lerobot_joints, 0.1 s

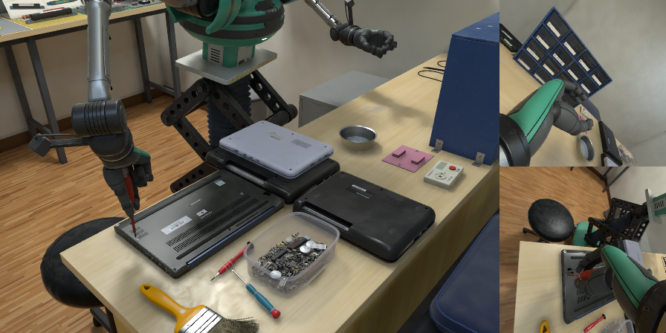R joints 0 117 -53 76 -29 77 -7, 204 -647 99, 20 -5 -98, -66 73 -17, 10, tips 16 32 124, 24 58 125, 6 56 125, -10 43 56, -22 42 51. L joints -66 59 31 138 41 22 95, 363 211 207, 37 -93 -2, -93 -36 -3, 42, tips 15 -18 124, 23 -75 126, 6 -75 125, -10 -40 66, -21 -39 60. Torso joints 228. Base. Camera 765 -1092 584, -47 72 -51, 84 54 -2
{"right_j1.pos": 0.2, "right_j2.pos": 117.3, "right_j3.pos": -53.2, "right_j4.pos": 75.6, "right_j5.pos": -28.6, "right_j6.pos": 76.8, "right_j7.pos": -6.6, "right_grip.pos": 10, "right_thumb_x.pos": 15.6, "right_thumb_y.pos": 32.5, "right_thumb_z.pos": 124.2, "right_index_x.pos": 24.0, "right_index_y.pos": 58.3, "right_index_z.pos": 125.3, "right_middle_x.pos": 6.1, "right_middle_y.pos": 56.0, "right_middle_z.pos": 124.7, "right_ring_x.pos": -9.8, "right_ring_y.pos": 43.5, "right_ring_z.pos": 55.8, "right_little_x.pos": -21.6, "right_little_y.pos": 42.3, "right_little_z.pos": 50.5, "left_j1.pos": -66.2, "left_j2.pos": 58.6, "left_j3.pos": 31.3, "left_j4.pos": 137.5, "left_j5.pos": 41.2, "left_j6.pos": 22.2, "left_j7.pos": 94.6, "left_grip.pos": 44, "left_thumb_x.pos": 14.5, "left_thumb_y.pos": -18.1, "left_thumb_z.pos": 124.5, "left_index_x.pos": 23.2, "left_index_y.pos": -74.8, "left_index_z.pos": 125.6, "left_middle_x.pos": 5.9, "left_middle_y.pos": -74.9, "left_middle_z.pos": 125.4, "left_ring_x.pos": -10.2, "left_ring_y.pos": -40.4, "left_ring_z.pos": 66.1, "left_little_x.pos": -21.4, "left_little_y.pos": -38.8, "left_little_z.pos": 59.6, "t1.pos": 228.0, "forward.pos": 0.0, "left.pos": 0.0, "turn_left.pos": 0.0}

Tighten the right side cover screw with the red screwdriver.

{"right_j1.pos": -0.4, "right_j2.pos": 119.2, "right_j3.pos": -50.2, "right_j4.pos": 80.9, "right_j5.pos": -41.6, "right_j6.pos": 74.5, "right_j7.pos": -23.5, "right_grip.pos": 1, "right_thumb_x.pos": 18.1, "right_thumb_y.pos": 48.5, "right_thumb_z.pos": 119.2, "right_index_x.pos": 21.7, "right_index_y.pos": 48.0, "right_index_z.pos": 121.6, "right_middle_x.pos": 6.0, "right_middle_y.pos": 52.4, "right_middle_z.pos": 123.1, "right_ring_x.pos": -9.9, "right_ring_y.pos": 43.6, "right_ring_z.pos": 55.7, "right_little_x.pos": -21.2, "right_little_y.pos": 42.4, "right_little_z.pos": 50.5, "left_j1.pos": -66.3, "left_j2.pos": 58.6, "left_j3.pos": 31.4, "left_j4.pos": 137.6, "left_j5.pos": 41.2, "left_j6.pos": 22.3, "left_j7.pos": 94.7, "left_grip.pos": 44, "left_thumb_x.pos": 14.6, "left_thumb_y.pos": -18.2, "left_thumb_z.pos": 124.5, "left_index_x.pos": 23.2, "left_index_y.pos": -74.9, "left_index_z.pos": 125.5, "left_middle_x.pos": 5.9, "left_middle_y.pos": -75.0, "left_middle_z.pos": 125.4, "left_ring_x.pos": -10.2, "left_ring_y.pos": -40.5, "left_ring_z.pos": 65.6, "left_little_x.pos": -21.1, "left_little_y.pos": -38.8, "left_little_z.pos": 59.6, "t1.pos": 228.0, "forward.pos": 0.0, "left.pos": 0.0, "turn_left.pos": 0.0}
